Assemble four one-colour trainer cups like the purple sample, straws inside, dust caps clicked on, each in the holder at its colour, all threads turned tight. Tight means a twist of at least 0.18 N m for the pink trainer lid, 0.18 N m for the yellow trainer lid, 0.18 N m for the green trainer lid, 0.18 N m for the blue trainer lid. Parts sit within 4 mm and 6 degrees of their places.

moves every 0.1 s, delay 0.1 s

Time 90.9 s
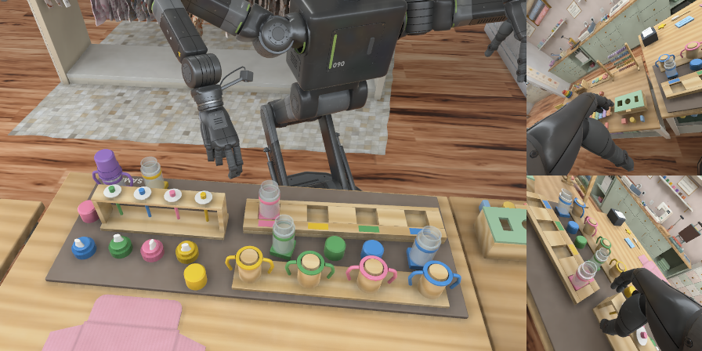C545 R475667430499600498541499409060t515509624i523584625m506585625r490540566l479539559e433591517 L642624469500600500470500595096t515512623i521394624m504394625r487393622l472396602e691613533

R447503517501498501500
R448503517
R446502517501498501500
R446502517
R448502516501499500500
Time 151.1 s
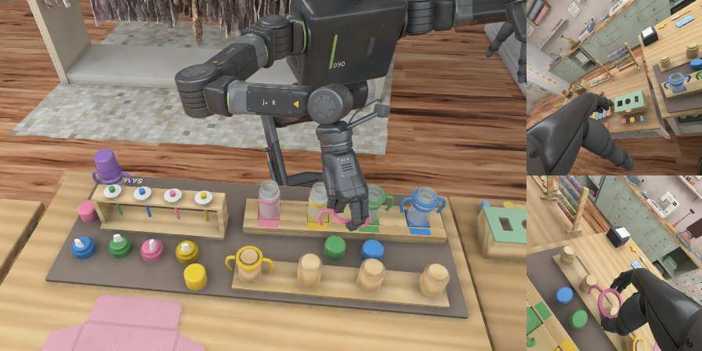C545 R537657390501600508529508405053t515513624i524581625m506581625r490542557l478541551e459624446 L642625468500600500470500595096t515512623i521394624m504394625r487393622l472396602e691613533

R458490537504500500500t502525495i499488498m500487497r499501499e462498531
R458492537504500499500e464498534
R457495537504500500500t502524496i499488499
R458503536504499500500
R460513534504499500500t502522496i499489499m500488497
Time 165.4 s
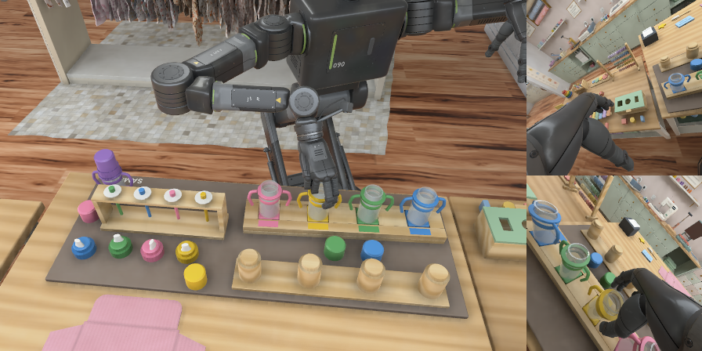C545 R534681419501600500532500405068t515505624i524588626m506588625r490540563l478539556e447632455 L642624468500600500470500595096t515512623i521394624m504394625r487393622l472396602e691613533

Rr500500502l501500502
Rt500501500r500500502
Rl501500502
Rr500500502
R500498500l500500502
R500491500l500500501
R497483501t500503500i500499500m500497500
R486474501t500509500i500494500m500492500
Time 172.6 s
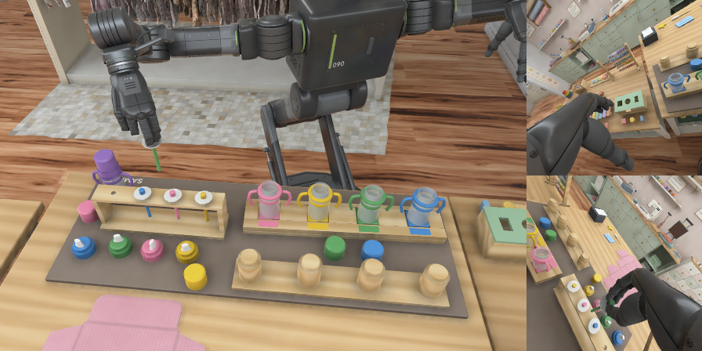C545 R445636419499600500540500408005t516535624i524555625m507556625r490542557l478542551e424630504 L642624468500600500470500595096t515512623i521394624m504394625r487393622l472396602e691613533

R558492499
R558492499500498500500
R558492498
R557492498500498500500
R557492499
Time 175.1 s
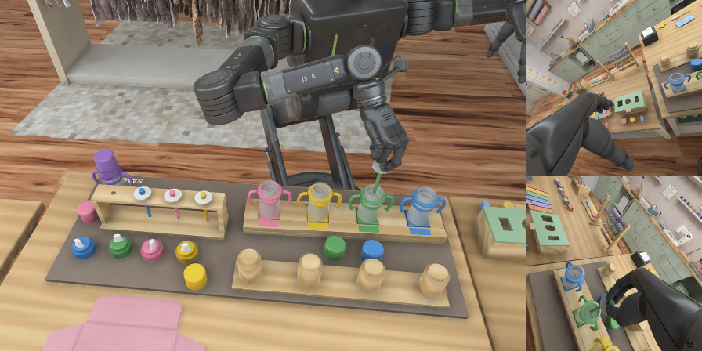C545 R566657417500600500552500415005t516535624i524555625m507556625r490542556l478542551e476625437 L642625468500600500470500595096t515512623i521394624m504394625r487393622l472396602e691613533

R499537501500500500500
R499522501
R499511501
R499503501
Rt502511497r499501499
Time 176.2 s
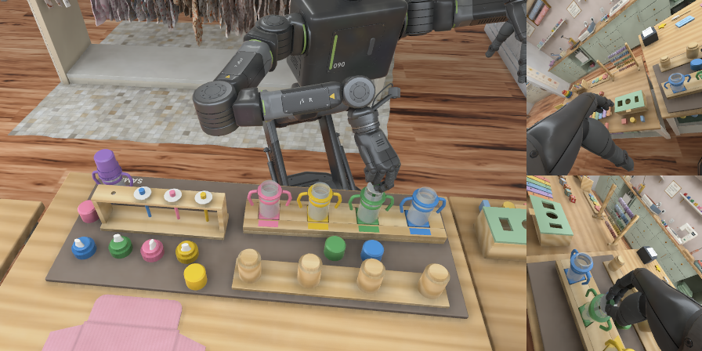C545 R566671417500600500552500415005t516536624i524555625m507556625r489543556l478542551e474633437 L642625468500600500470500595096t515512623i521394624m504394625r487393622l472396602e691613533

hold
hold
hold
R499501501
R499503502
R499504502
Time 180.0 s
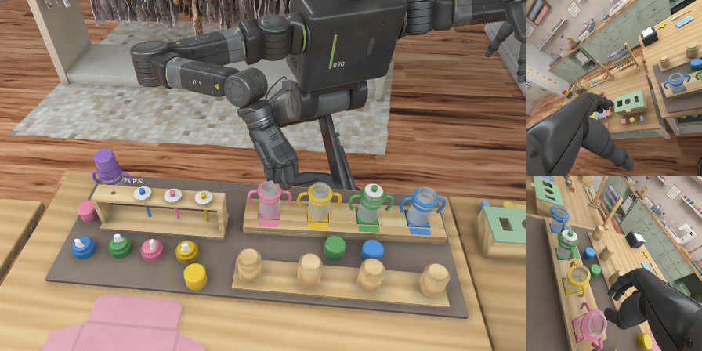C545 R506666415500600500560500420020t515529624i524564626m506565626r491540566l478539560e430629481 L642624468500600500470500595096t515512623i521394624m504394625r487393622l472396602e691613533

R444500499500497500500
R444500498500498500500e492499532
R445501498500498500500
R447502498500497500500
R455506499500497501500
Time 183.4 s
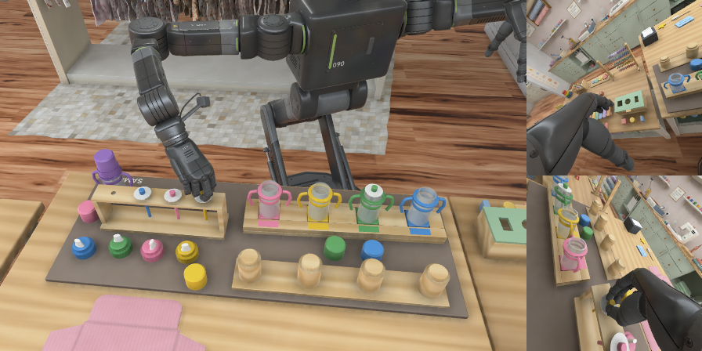C545 R463675414500600500567500425005t516536624i524555626m506557625r490540563l479539557e424626504 L642624468500600500470500595096t515512623i521394624m504394625r487393622l472396602e691613533

R501459500t500508498l500500498
R501450500r500500497l500500498e501504491
R506445500t500509497i499496499l500500498
R515446500t500510497r500501497l500501498
R528453501t501511497i499495499m500494498l500501498
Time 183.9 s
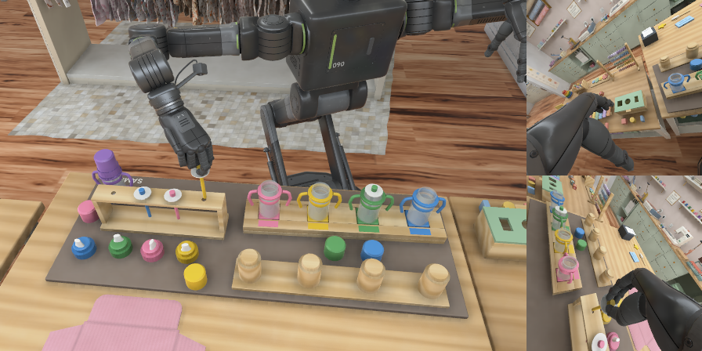C545 R466649414500600499566500425005t515536624i524555625m506557625r490540558l479540553e424627499 L642624468500600500470500595096t515512623i521394624m504394625r487393622l472396602e691613533

R540463503i499495498
R549473503m500493497r499501499l500501499
R553480504l500501499
R555485504
R557488504t500511496r500501499
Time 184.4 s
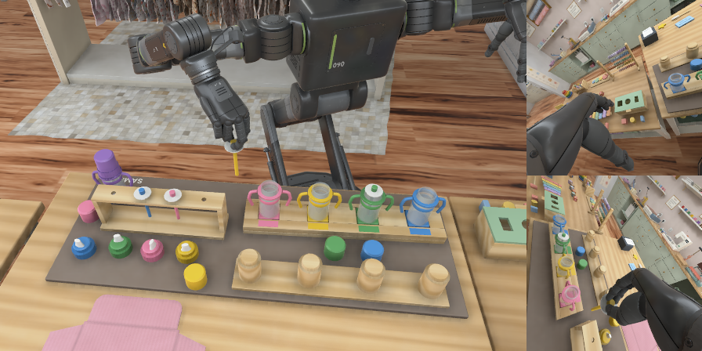C545 R487637416500600500566500425005t516536624i524554625m507557626r490542557l478542551e428627487 L642624468500600500470500595096t515512623i521394624m504394625r487393622l472396602e691613533

R557492504
R558494504e520494461
R557499504
R556504505
R552514505
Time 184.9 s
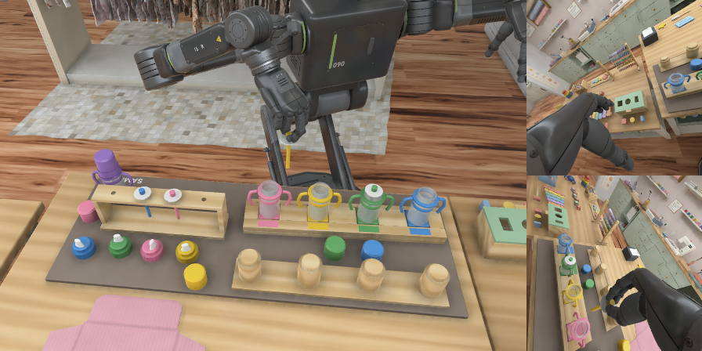C545 R516634418499600500566500425005t516536624i524554625m507557626r490542556l478542551e437625467 L642624468500600500470500595096t515512623i521394624m504394625r487393622l472396602e691613533

R546525504500500499500
R534537503
R520546502
R508552501e495512506
R502554501e493513509
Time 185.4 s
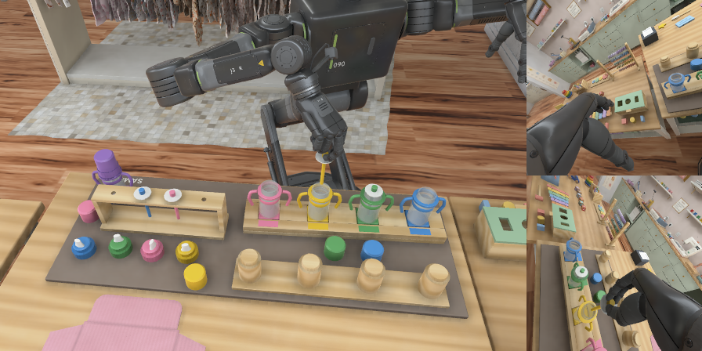C545 R534654419500600500566500425005t516536624i524554625m507557626r490542556l478542551e445629457 L642625468500600500470500595096t515512623i521394624m504394625r487393622l472396602e691613533

R500547501
R500537501
R500523501
R500511501
R500503500
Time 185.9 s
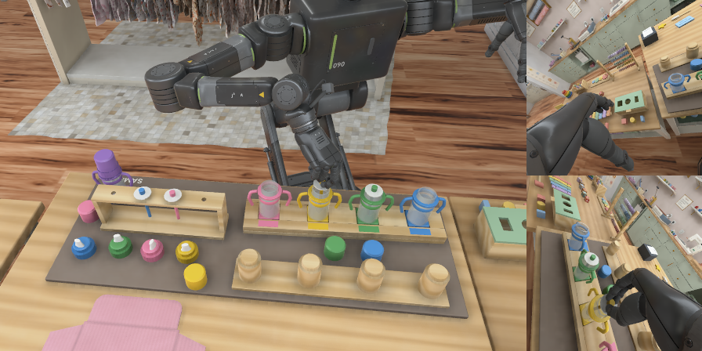C545 R534671419500600500566500425005t516536624i524554625m507557626r490542556l478542551e443634460 L642624468500600500470500595096t515512623i521394624m504394625r487393622l472396602e691613533

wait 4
R499499501
hold
R499499501
hold
hold
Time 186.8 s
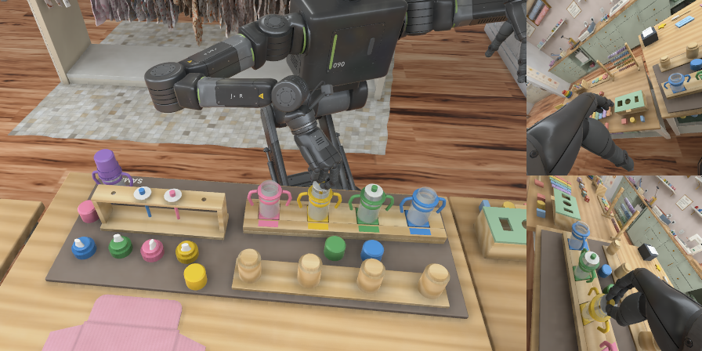C545 R534671419500600500566500425005t516536624i524554625m507557626r490542556l478542551e442634460 L642624468500600500470500595096t515512623i521394624m504394625r487393622l472396602e691613533

hold
R499501501
R499503501
R500505501
R500504500
R500504501
R500503501
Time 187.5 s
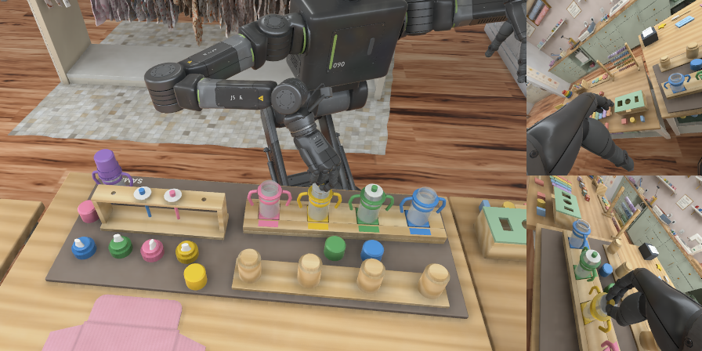C545 R534673419500600500566500425005t516536624i524554625m507557626r490542556l478542551e442635461 L642624468500600500470500595096t515512623i521394624m504394625r487393622l472396602e691613533

R500502501
R500500500
hold
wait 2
Rt500506498i499498499m499496498
Rt501500500i500499500m500499500
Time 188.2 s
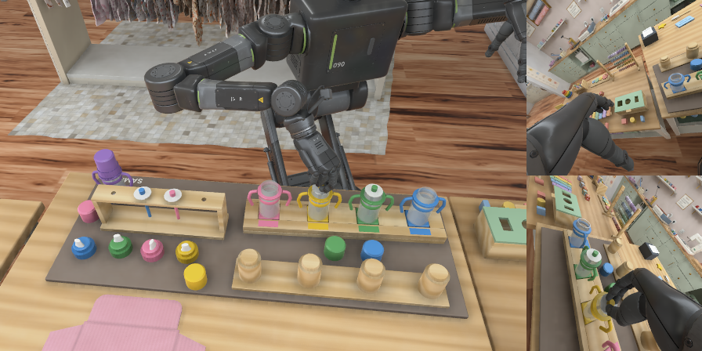C545 R534674419500600500566500425005t516536624i524554625m507557626r490542556l478542551e442635461 L642624468500600500470500595096t515512623i521394624m504394625r487393622l472396602e691613533

Rt500499500i500501500m500501500
Rt500499500i500502500m500502500
Rt500498500i500503500m500503500
Rt500497500i500503500m500503500
Rt500496500i500507500m500506500r500500503l501498502
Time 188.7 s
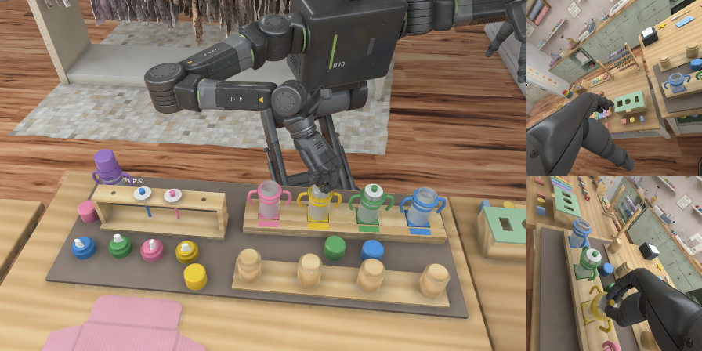C545 R534674419500600500566500425010t516533624i524557625m506559626r490542556l478542551e442635461 L642624468500600500470500595096t515512623i521394624m504394625r487393622l472396602e691613533

Rt499498500m500504500r500499504l501497503
Rr500498507l500498505
hold
R500495500r500500504l500499503
R500488501r500500502l501500502
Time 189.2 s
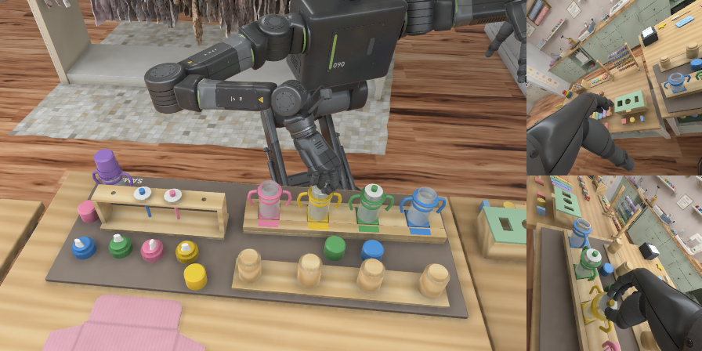C545 R534674419500600500566500425019t515530624i524564625m507564626r490540563l478539556e442635461 L642624468500600500470500595096t515512623i521394624m504394625r487393622l472396602e691613533

R492483500t500499500i499501500m500501499r500500502l501500502
R478481500
R463483499m500501500r500500501l500500501
R452488499r500500501l500500501
R446494499
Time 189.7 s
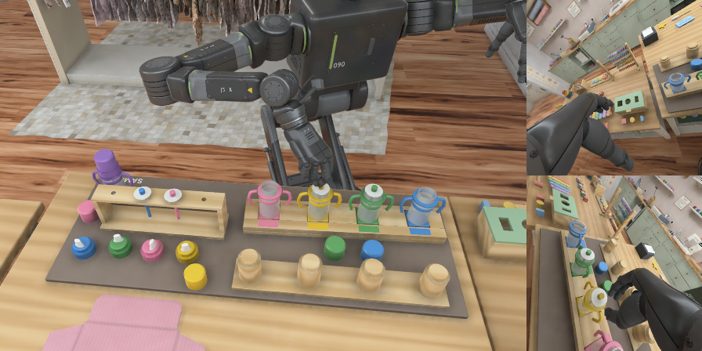C545 R526667419500600500566500425020t515529624i523565625m507565625r490540565l479539559e438632467 L642625468500600500470500595096t515512623i521394624m504394625r487393622l472396602e691613533

R445498499
R445499498
R446500498
R445500498
R444501498e492496535
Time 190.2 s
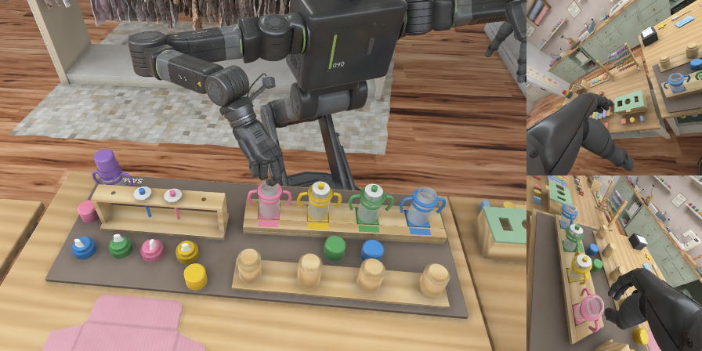C545 R498666418501600500566499425020t515529624i523565625m507565625r490540566l479539559e427627490 L642624468500600500470500595096t515512623i521394624m504394625r487393622l472396602e691613533

R445500498
R445500497
R446500498
R445501498
R446501498500501501500
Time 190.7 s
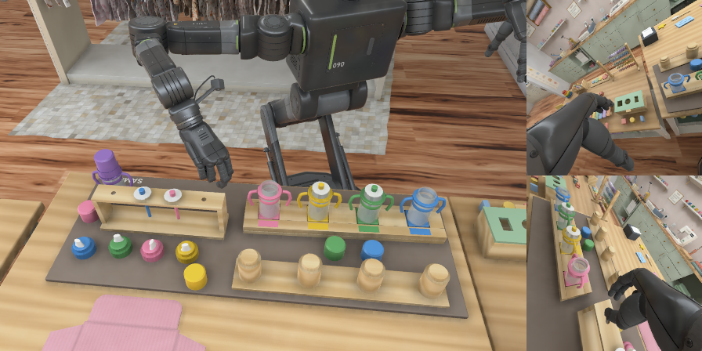C545 R467666417501600500566499425021t515529624i523565625m507565625r490540566l479539559e424625507 L642624468500600500470500595096t515512623i521394624m504394625r487393622l472396602e691613533

R448502498
R457505498500500501500
R471510498
R486510499
R496507500
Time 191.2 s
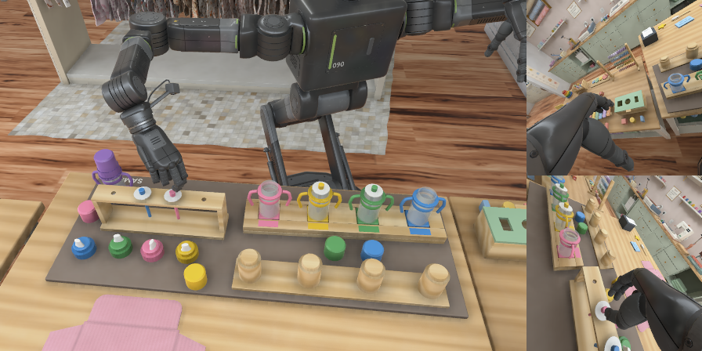C545 R445670416500600500566500425021t515529624i523565625m507565625r490540566l479539559e424624509 L642624468500600500470500595096t515512623i521394624m504394625r487393622l472396602e691613533

R500502500
hold
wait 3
R502499499
hold
hold
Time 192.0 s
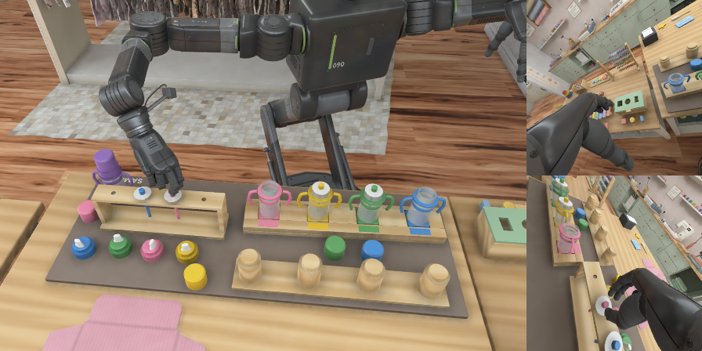C545 R444671416500600500566500425021t515529624i523565625m507565625r490540566l479539559e424624509 L642624468500600500470500595096t515512623i521394624m504394625r487393622l472396602e691613533

R502499500
hold
hold
R500505500
R500511500
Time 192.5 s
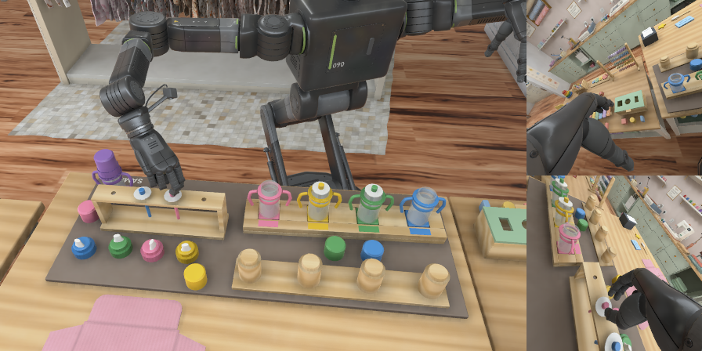C545 R445671416500600500566500425021t515529624i523565625m507565625r490540566l479539559e424624509 L642624468500600500470500595096t515512623i521394624m504394625r487393622l472396602e691613533

R500513500
R501511500t500503500i500498500m500497500
R501507500t500505500i500495500m500495500e500503499
R501503500t500505500m500494500e500503500
Rt500505500i500495500m500494500e500502500
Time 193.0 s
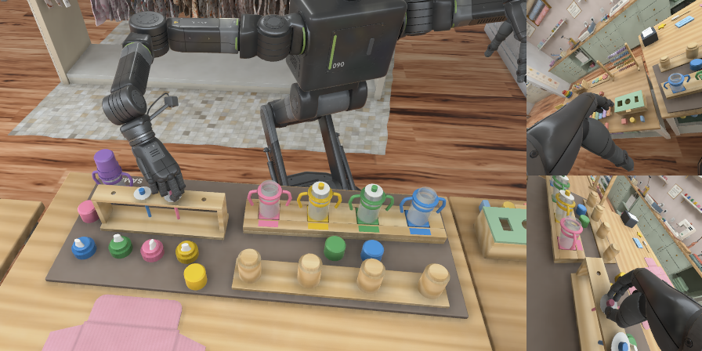C545 R445677416500600500566500425012t515533624i523561625m507560626r490540566l479539559e424625509 L642624468500600500470500595096t515512623i521394624m504394625r487393622l472396602e691613533

Rt500504500i500495500m500494500
Rt500501500i500495500m500497500
Rt500499500i500494500m500500499
Rt500506498i500499499m500497498
R501497500t501511497i499498499m499495498r500500497l500501498
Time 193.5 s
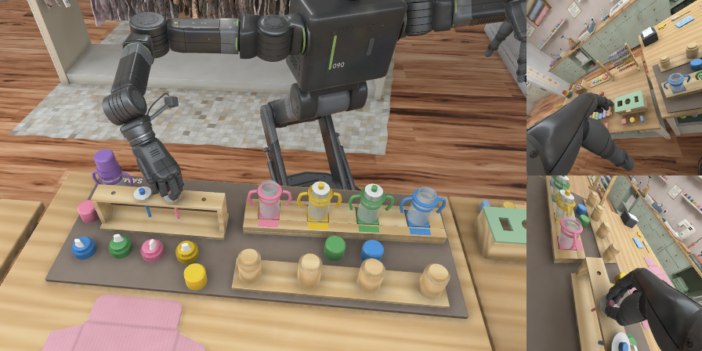C545 R445677416500600500566500425008t515534625i524556626m507557625r490540566l479539559e424625509 L642624468500600500470500595096t515512623i521394624m504394625r487393622l472396602e691613533

R501492500t501511497l501500497
R501481500i499497498r500500497l501501497
R501469500m500495498r500500497l501501497
R501458500r500500497
R501450500r500500497l500500498
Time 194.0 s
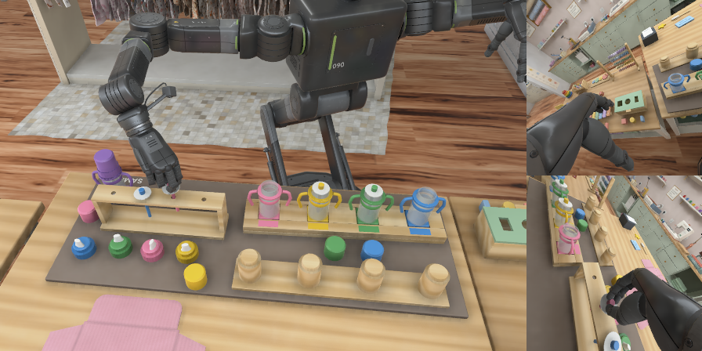C545 R444668416500600500566500425006t515536624i523557625m506557626r490541562l479540555e424625509 L642624468500600500470500595096t515512623i521394624m504394625r487393622l472396602e691613533

R505445500r500500497l500500498
R513445500501502500500
R525452502501503500500t500509497i499496499m500494497r500501498l500501498
R539463503500504500500t500510497r500501498
R549475504500504500500t500511496i499495499m500493497
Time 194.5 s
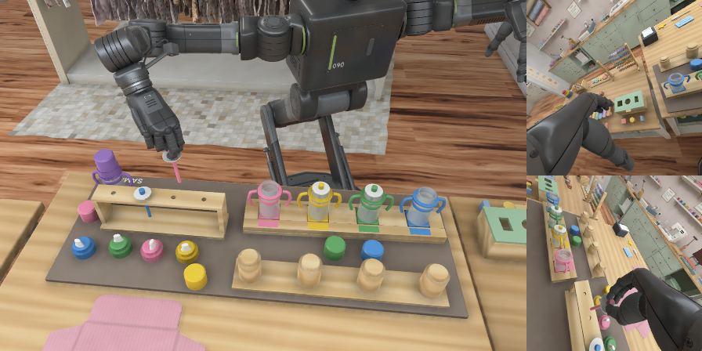C545 R453641417500600500563500422005t515536624i523557625m506557626r490541558l479541552e424625502 L642624468500600500470500595096t515512623i521394624m504394625r487393622l472396602e691613533

R556484505500504500500r499501499l500501499
R557489505500504500500r499501499
R557491505500503500500
R557493505500503500500
R558497505500504499500
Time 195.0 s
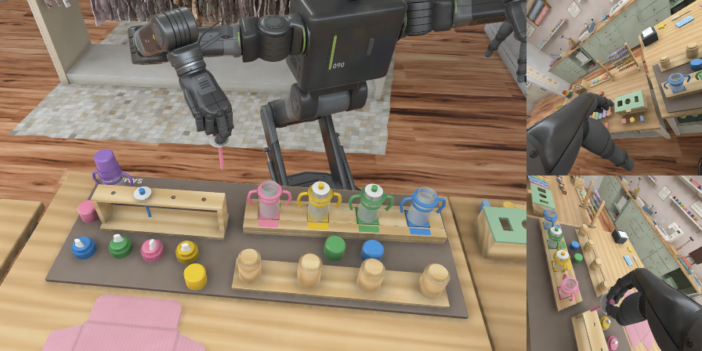C545 R481636419499600500558500419005t515536624i523556625m507557626r490542556l478542551e426626491 L642624468500600500470500595096t515512623i521394624m504394625r487393622l472396602e691613533

R554507504500504499500
R549521504501503499500
R536535503501503500500
R521547503500503500500
R508553502
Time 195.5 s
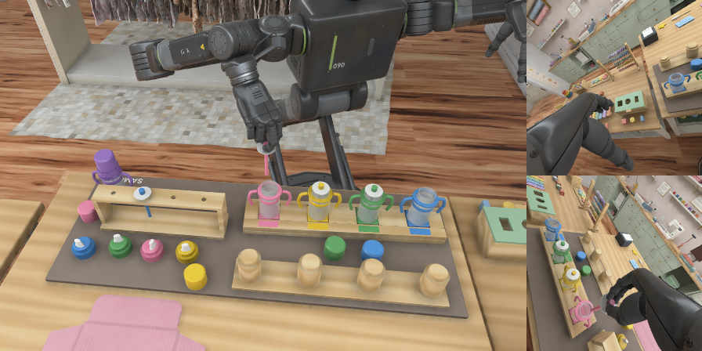C545 R502646421499600501553501415005t515536624i523556625m507557626r490542556l478542551e430628481 L642624468500600500470500595096t515512623i521394624m504394625r487393622l472396602e691613533

R502554501
R500548501
R500537500
R500523500
R500511500
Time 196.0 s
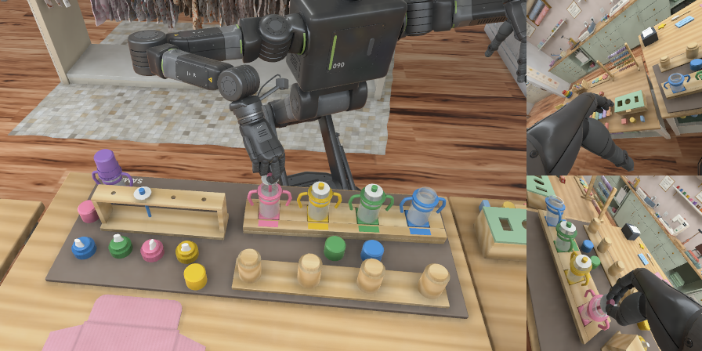C545 R503669421500600500553500415005t515536624i523556625m507557626r490542556l478542551e427627488 L642624468500600500470500595096t515512623i521394624m504394625r487393622l472396602e691613533

hold
R500500500
R500500500500501500500
hold
hold
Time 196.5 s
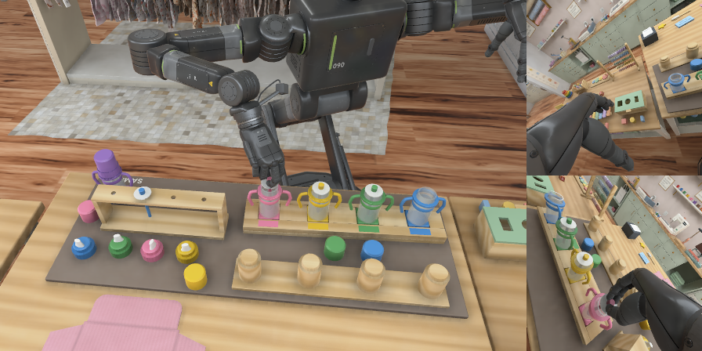C545 R503671421500600500552500414005t515536624i523556625m507557626r490542556l478542551e427627489 L642624468500600500470500595096t515512623i521394624m504394625r487393622l472396602e691613533

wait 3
R500499500
hold
hold
R500500500
R500502500
R500504500
R500504501
R500504501
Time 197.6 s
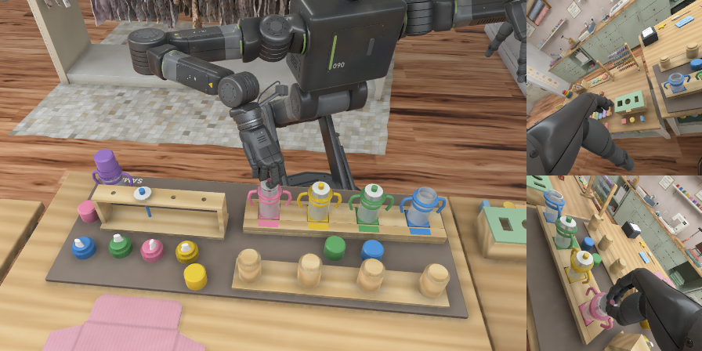C545 R503673421500600500552500414005t515536624i523556625m507557626r490542556l478542551e427626489 L642624468500600500470500595096t515512623i521394624m504394625r487393622l472396602e691613533

R500504500t499511496r500501499
R501503500
hold
hold
hold
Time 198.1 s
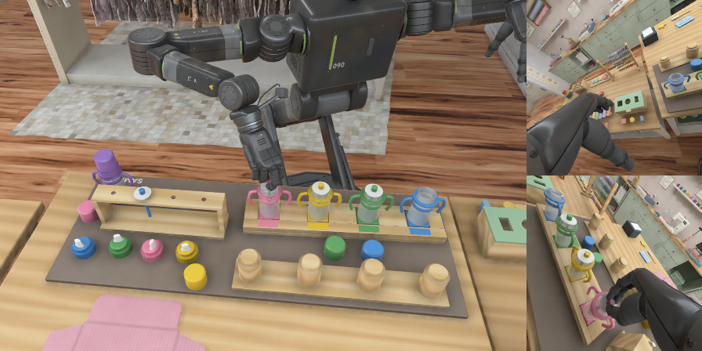C545 R503674421500600500552500414005t515536624i523556625m507557626r490543556l478542551e427626489 L642624468500600500470500595096t515512623i521394624m504394625r487393622l472396602e691613533

Rt500506498i500498499m500497498
Rt501500500i500500501m500499500
Rt500499500i500501500m500501500
Rt500498500i500502500m500502500
Rt499498500i500502500m500502500
Rt500498500i500503500m500503500
